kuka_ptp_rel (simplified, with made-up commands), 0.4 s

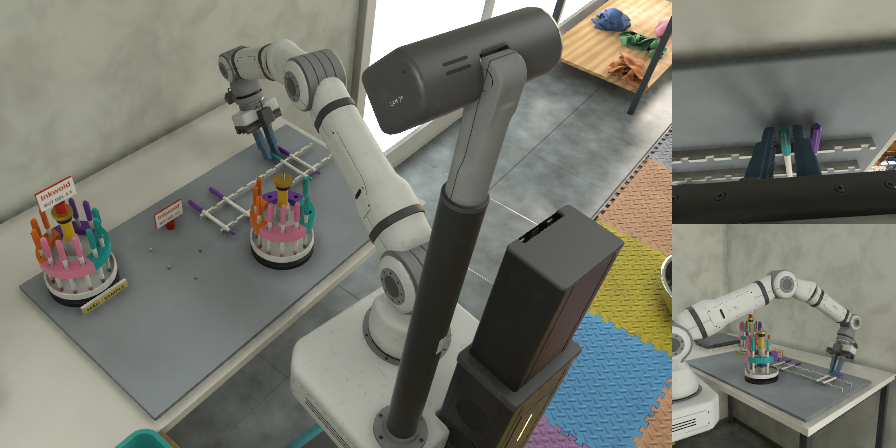R joints 8 60 60 -8 87 -15, 652 -119 32, -47 -7 -88, 16 -99 0, 17. Torso joints 402. Base. Camera -361 610 1033, 51 -49 -70, -64 -76 6

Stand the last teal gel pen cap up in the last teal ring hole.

PTP_REL {A1 0.12, A2 -0.92, A3 0.93, A4 0.18, A5 -0.57, A6 -0.73}
GRIP(6.4)
